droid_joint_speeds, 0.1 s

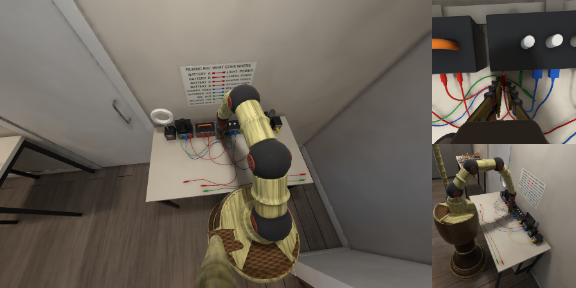R joints -7 42 37 74 -1 26 7, 647 74 53, 3 0 -100, 0 -100 0, 10. Torso joints 378. Base. Head -6 61. Camera 46 186 1051, 48 -5 -88, -11 -99 0

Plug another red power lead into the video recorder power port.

[0.02, 0.00, 0.00, 0.00, 0.00, 0.00, -0.02, 1.00, 0.000, 0.000, 0.000, 0.00, 0.00, 0.00]
